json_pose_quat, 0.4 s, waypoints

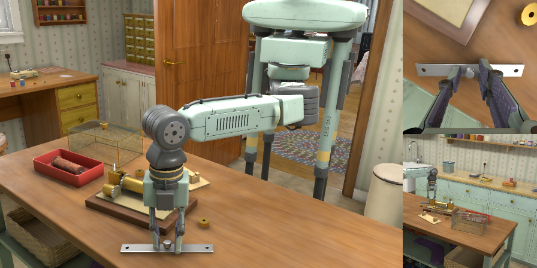R 886 -63 866, 0 0 -100, -47 88 0, 30. Base. Camera 1394 254 1331, -84 -41 -36, -44 90 2
{"arm": {"position": [0.886, -0.063, 0.866], "rotation": [0.000, -0.244, 0.970, 0.000], "gripper": 0.030}, "base": [0.000, 0.000, 0.000]}

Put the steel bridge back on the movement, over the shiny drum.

{"arm": {"position": [0.886, -0.062, 0.866], "gripper": 0.009}, "base": [0.000, 0.001, 0.000]}
